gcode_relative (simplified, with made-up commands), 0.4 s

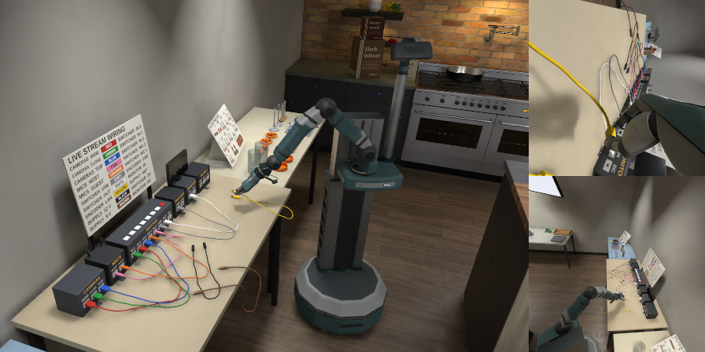R 137 -651 951, -46 -58 -67, 82 -56 -8, 2, tips 15 35 124, 16 59 125, 6 45 63. Base. Camera 1977 -729 2043, -87 10 -48, 9 99 3

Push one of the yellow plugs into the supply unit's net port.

G91 G1 X-18.8 Y-40.4 Z-60.6 A-0.7 B0.2 C-1.7 S0.6
